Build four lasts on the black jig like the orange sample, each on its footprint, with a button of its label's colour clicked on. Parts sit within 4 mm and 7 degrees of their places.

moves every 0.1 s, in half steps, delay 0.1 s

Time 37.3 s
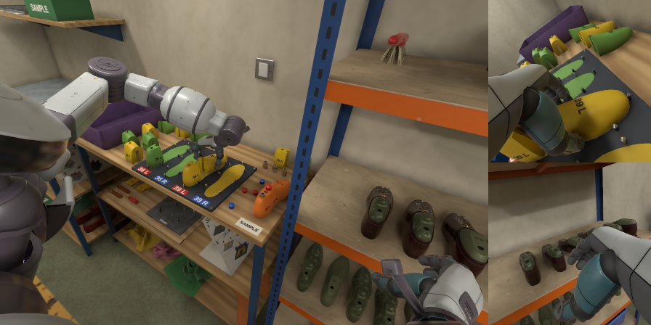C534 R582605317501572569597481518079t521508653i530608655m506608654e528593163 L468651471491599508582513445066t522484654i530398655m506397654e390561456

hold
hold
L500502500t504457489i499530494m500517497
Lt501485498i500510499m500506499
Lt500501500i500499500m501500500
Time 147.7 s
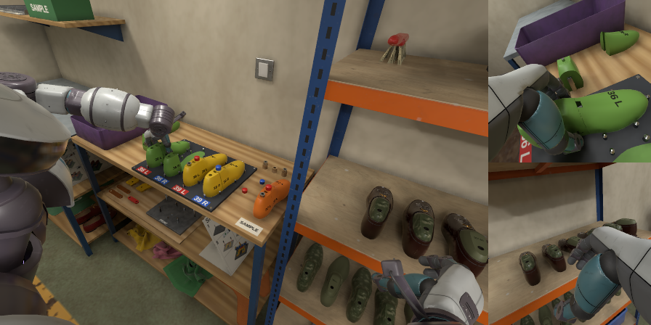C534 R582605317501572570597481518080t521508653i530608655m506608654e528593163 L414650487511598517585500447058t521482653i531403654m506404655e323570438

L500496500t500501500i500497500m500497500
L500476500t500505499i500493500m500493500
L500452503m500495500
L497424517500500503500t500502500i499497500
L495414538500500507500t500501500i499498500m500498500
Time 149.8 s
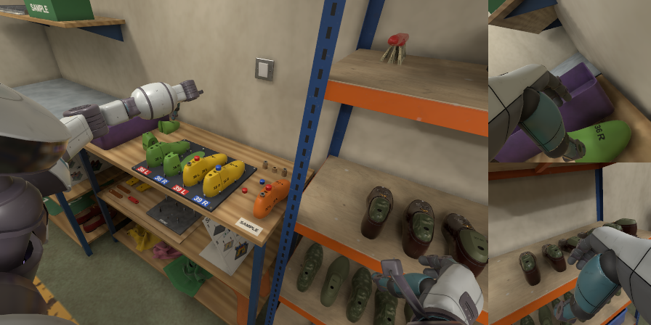C534 R582605317501572570597481518080t521508653i530608655m506608654e528593163 L402634562465591521577541450083t521493653i530390655m506390654e363599453

L501502502
L501504502
L501518502
L500534500
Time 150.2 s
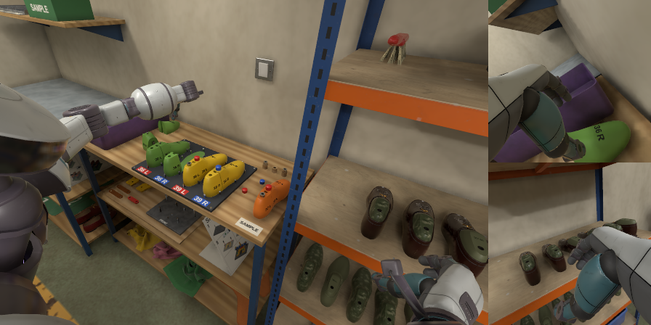C534 R582605317501572570597481518080t521508653i530608655m506608654e528593163 L402634562465591522576541450083t521493653i530390655m506390654e363599453

L500558500
L500570500t500499500i500501500m500501500
L501568502
L501554502i500502500
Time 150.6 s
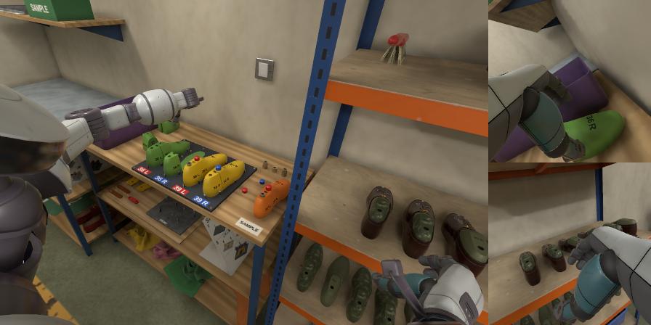C534 R582605317501572570597481518080t521508653i530608655m506608654e528593163 L402644562465591522576541450082t521493653i530391655m506391654e363603452

L502536499i500501500m500501500
L500522497t500497500i500502500m500502500e501498502
L500508500t500494500i500505500m500505500e501496502
L498502501i500505500m500505500
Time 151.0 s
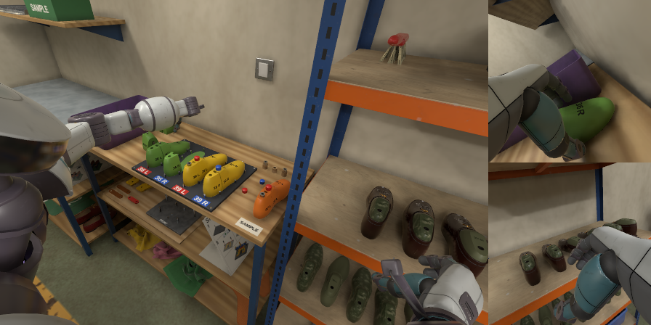C534 R582605317501572570597481518080t521508653i530608655m506608654e528593163 L403653562465591522576541450080t521492653i530392655m506392654e364605452

Lt500495500i500505500m500505500
L502500499t500495500i500505500m500505500
L508498494t501500500i500505500m500499500
L513498491t500497500i500501500m500501500
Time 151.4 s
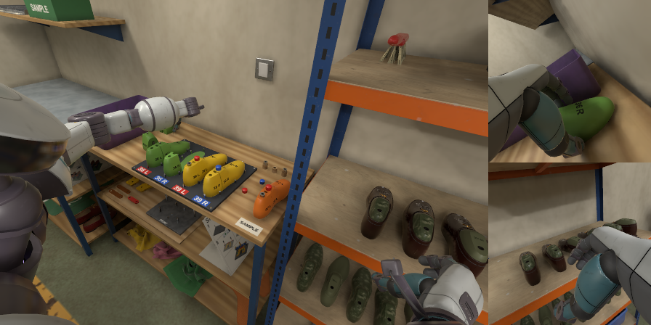C534 R582605317501572570597481518080t521508653i530608655m506608654e528592163 L402653562465591522576541450068t521486653i530399655m506397655e364605452

L518500487t500493500i500502500m500502500
L519500489t500490500i500504500m500504500
L519502489
L516502491i500506499m500505499
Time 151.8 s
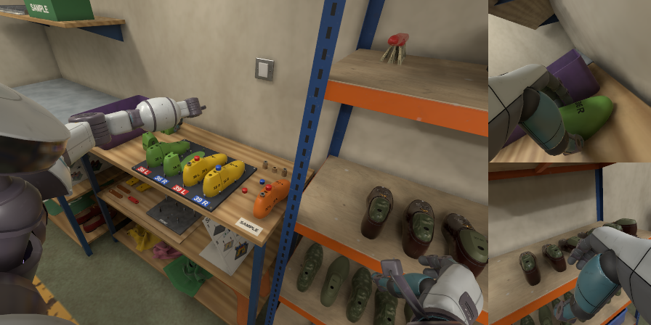C534 R582605317501572570597481518080t521508653i530608655m506608654e528592163 L405653560465591522576541450063t521482653i530400655m506397655e365606452

L510502493498500501500t500499500i500502500m500502500
L503504498t500502500i500499500m500499500
Lt500502500
L500502500499500498500t500501500i500501500m500501500
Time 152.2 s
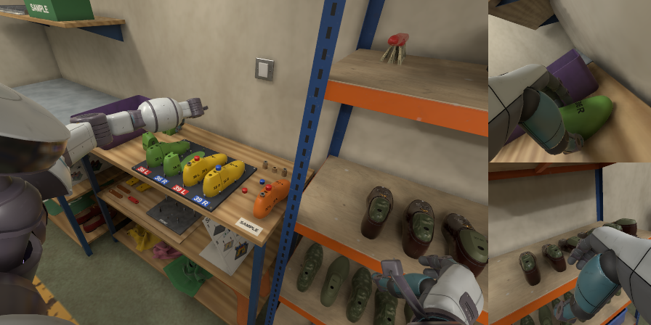C534 R582605317501572570597481518080t521508653i530608655m506608654e528592163 L408653559465591521576541450064t522482653i530400655m506396655e366606452

L497500500500502493500i500501500m500501500
L493498500498502487500t500502500i500499500m500499500
L487496499497504478500t500505500i500495500m500495500
L486494498495504469500t500502500i500498500m500498500
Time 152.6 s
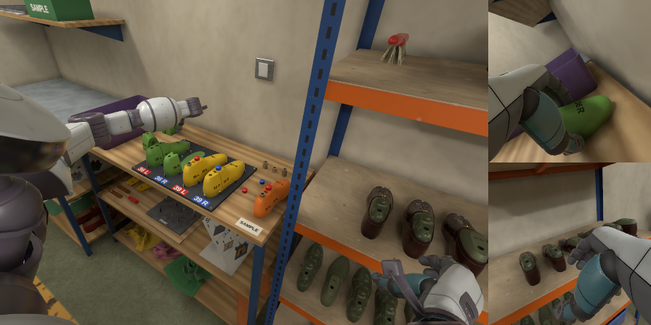C534 R582605317501572570597481518080t521508653i530608655m506608654e528592163 L407653559469593521577538449066t522484653i530399655m506396655e364605451

L483492497495504465500t500505500i500496500m500497500
L483492497495502462500t500503500i500498500m500499500
L483492497496502463500t500505500i500496500m500497500
L488494496497502468500t500502500i500499500m500499500
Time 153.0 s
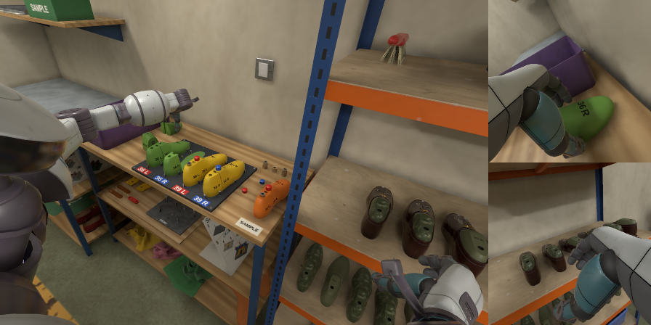C534 R582605317501572570597481518080t521508653i530608655m506608654e528592163 L405652558491598518583518446075t521489653i530394655m506392655e352601450

L490494497497502475500t500503500i500498500m500499500
L494496499499500484500
L496498501499500491500m500501500
hold
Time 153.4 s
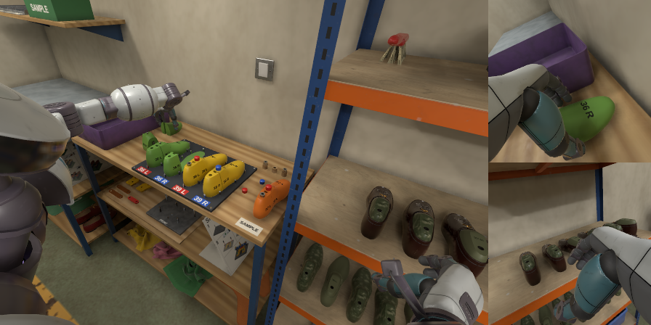C534 R582605317501572570597481518080t521508653i530608655m506608654e528592163 L404651557509598517584502446080t521492653i530392655m506391655e344595448

hold
hold
L499504498498496501500
L498508497498492501500t500499500i500501500m500501500
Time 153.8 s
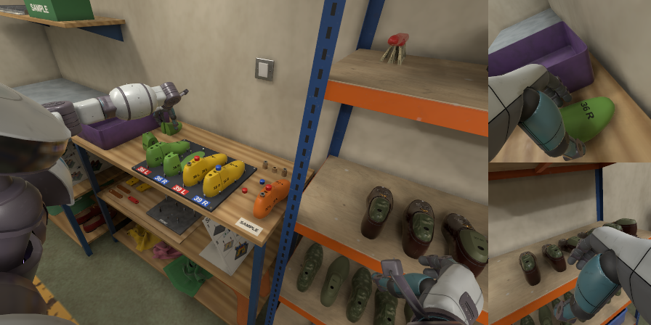C534 R582605317501572570597481518080t521508653i530608655m506608654e528592163 L404651558511598517584500446080t521492653i530392655m506391655e343595447

L498514497500490500500t500495500i500503500m500502499
L497514500500492500500t500499500i500501500
L497512500t500496500i500503500m500502500
L500508500t500501500i500499500m500499500
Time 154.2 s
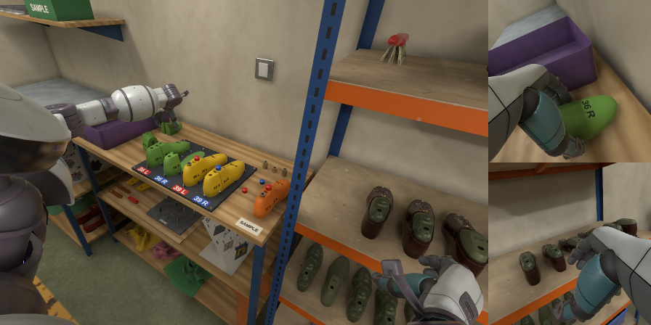C534 R582605317501572570597481518080t521508653i530608655m506608654e528592163 L403654557509598517587500451076t521490653i530394655m506393654e345596448

Li500499500m500499500
L502502499t500502500
Lt500499500i500502500m500502500
Lt500496500i500505500m500505500
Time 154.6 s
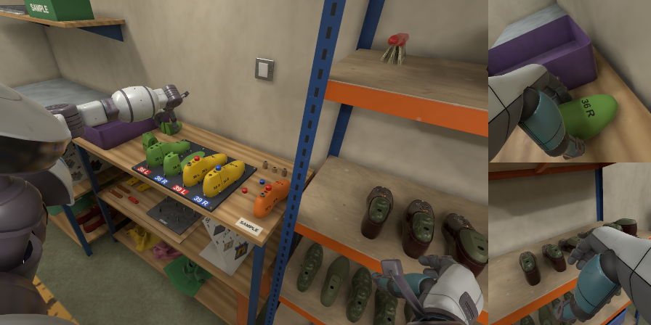C534 R582605317501572570597481518080t521508653i530608655m506608654e528592163 L403655557509598517587500451077t521490653i530393655m506393654e345597448

Lm500505500
Lt500496500i500505500m500505500
Lt500496500i500499500m500505500
Lt500501500m500505500
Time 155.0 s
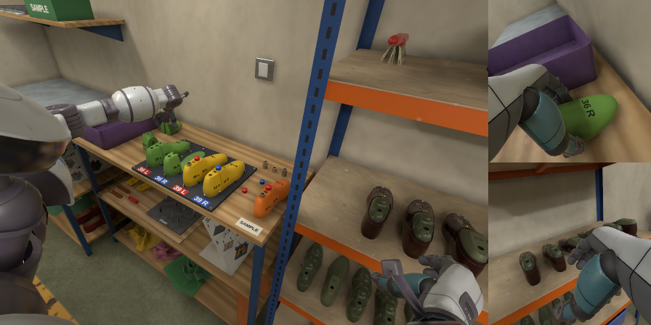C534 R582605317501572570597481518080t521508653i530608655m506608654e528592163 L403655557509598517587500451069t521487653i530397655m506399654e345597448

Lt500492500i500506500m500502500
Lt502470496i500520498m500509498
Lt504450487i499532494m500515496
Lt505445483i499536492m501518495
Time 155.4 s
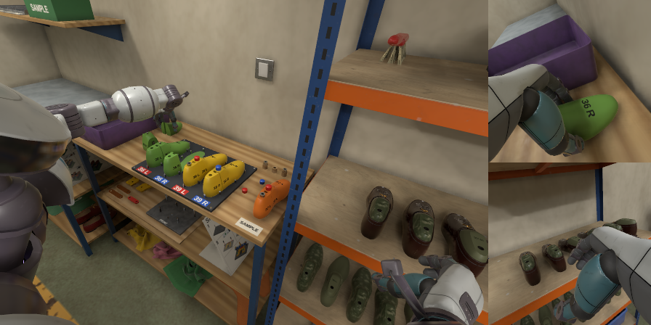C534 R582605317501572570597481518080t521508653i530608655m506608654e528592163 L403655557509598517587500451064t521484653i530399655m505400654e345597448

Lt505444482i499538491m501521495
Li500539491m501522495
hold
Li499539490
hold
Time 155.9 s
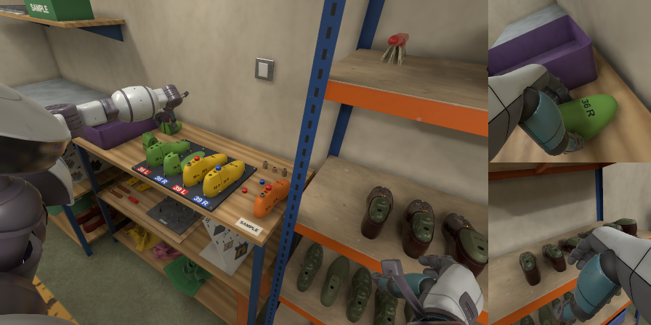C534 R582605317501572570597481518080t521508653i530608655m506608654e528592163 L403654557510598517587500451063t521483654i531399655m506400655e345597448

hold
L500502500
L500492500
L500472500
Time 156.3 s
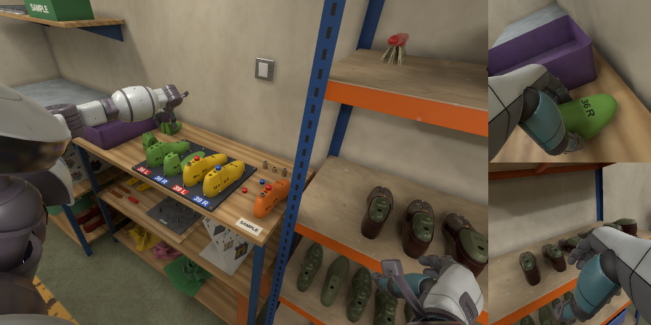C534 R582605317501572570597481518080t521508653i530608655m506608654e528592163 L403654557510598516587500451063t521483654i529399655m505401655e345597448

L504444492
L511416480e491472501
L522406458e484464499
L536416433500502500500
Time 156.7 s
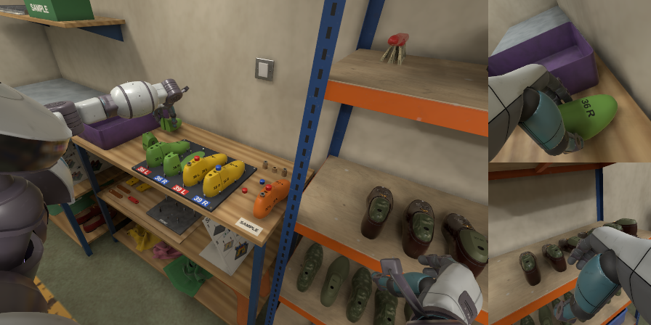C534 R582605317501572569597481518080t521508653i530608655m506608654e528593163 L404645555509598516587500451063t521483654i529399655m505401655e344594448

L550444411500504500500
L558472398500504500500
L562492393500504500500
L561500392
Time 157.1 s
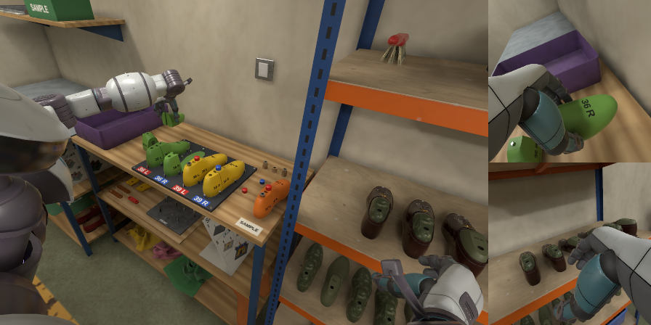C534 R582605317501572570597481518080t521508653i530608655m506608654e528592163 L413633539510598518586501449063t521483654i529399655m505401655e339588447

L561500392497504500500
L563500390497504500500
L554500403499504498500
L542500427
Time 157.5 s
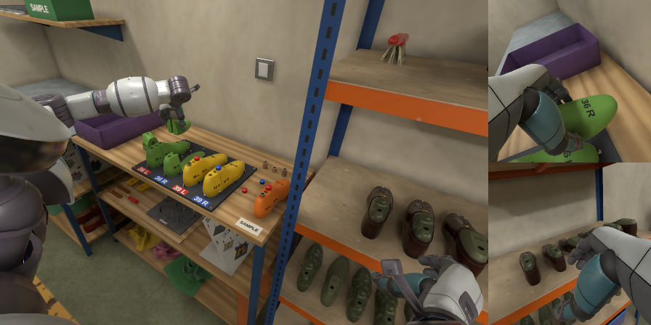C534 R582605317501572569597481518080t521508653i530608655m506608654e528592163 L425633517510598518585501447063t521483654i529399655m505401655e339589446

L529500448497502500500e511504505
L527500454497502500500e511502505
L525498456e511494505
L525500456500502500500e509482506
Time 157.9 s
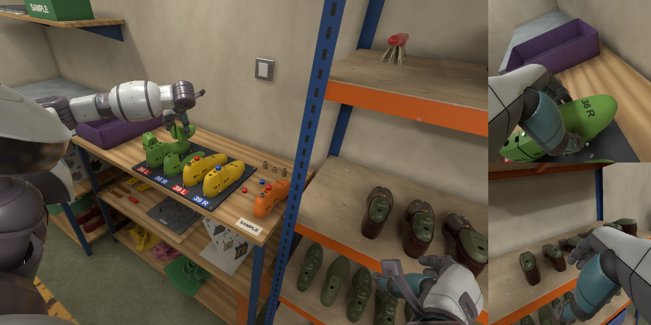C534 R582605317501572569597481518080t521508653i530608655m506608654e528593163 L433633504511598517584500446063t521483654i529399655m505401655e341590447

L525500458e509478506
L523500460e509478506
L521498461499502498500e509472506
L520502462e512474506
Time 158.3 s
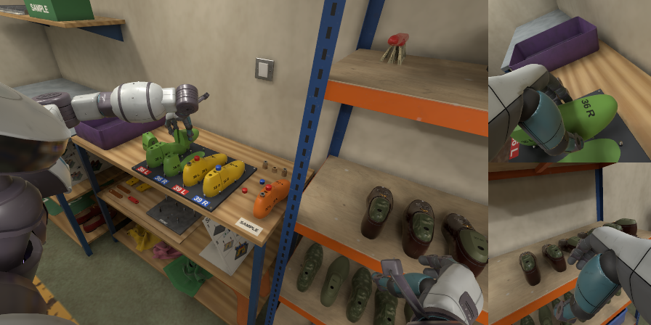C534 R582605317501572570597481518080t521508653i530608655m506608654e528592163 L437633496511598518583501445063t521483654i529399655m505401655e343587448

L522504458e515476507
L526522453500502500500e517488507
L527544452e520504508
L519548467
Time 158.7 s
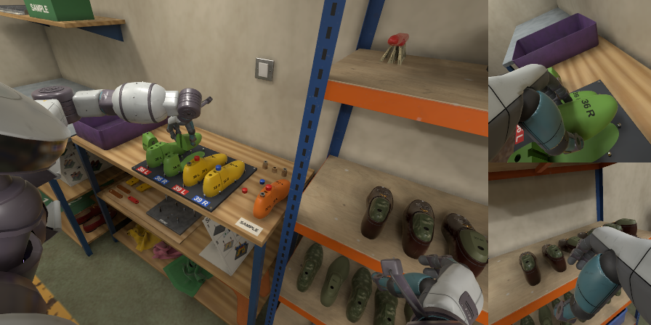C534 R582605317501572570597481518080t521508653i530608655m506608654e528592163 L442635488511598518583501444063t521483654i529399655m505401655e346582450

L508536487
L499518498
hold
hold
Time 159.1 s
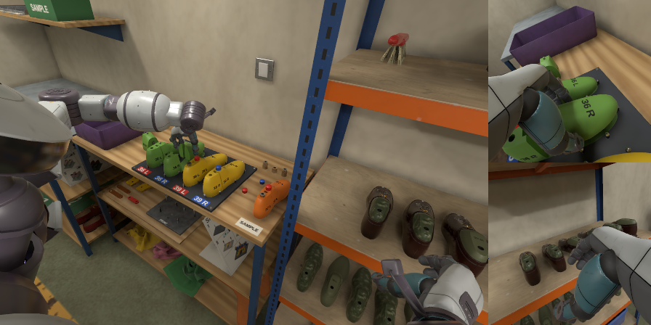C534 R582605317501572569597481518080t521508653i530608655m506608654e528593163 L444643484511598517583501444063t521483654i529399655m505401655e348584450

hold
hold
L500500500
L500512500499500498500
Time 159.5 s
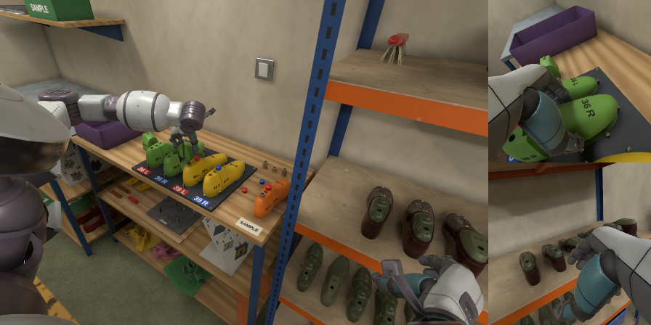C534 R582605317501572570597481518080t521508653i530608655m506608654e528593163 L444643483511598517583501444063t521483654i529399655m505401655e348584450

L501524502
L501530502
L500526500
L500520500
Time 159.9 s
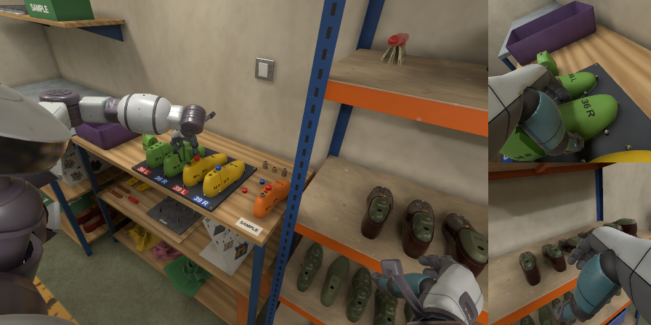C534 R582605317501572570597481518080t521508653i530608655m506608654e528593163 L444648484511598516583500444063t521483654i529399655m505401655e348585450

L499514498
L499508498500498500500
L500502500
L500500500500500500500
